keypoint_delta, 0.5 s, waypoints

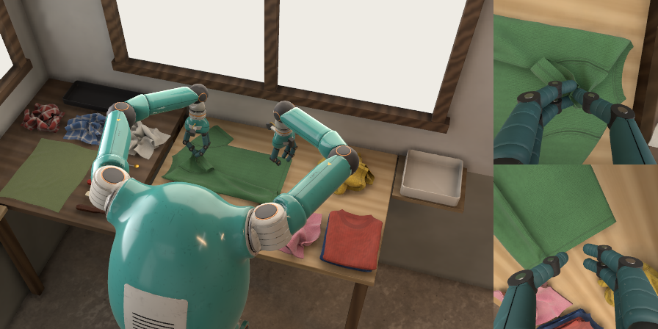R 94 1548 1386, 0 100 1, 73 0 68, 20, tips 0 -19 146, 12 18 147, -12 18 147. L -223 1583 1459, -10 94 -32, -98 -3 22, 0, tips 0 5 142, 12 -7 144, -12 -7 144. Base. Camera 2407, -2 75 66, 100 2 0

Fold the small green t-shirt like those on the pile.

R500500500496500497503500503t500501500i500499500m500500500 L514531532493492483493493483t500486493i500512494m500512494 B500500500
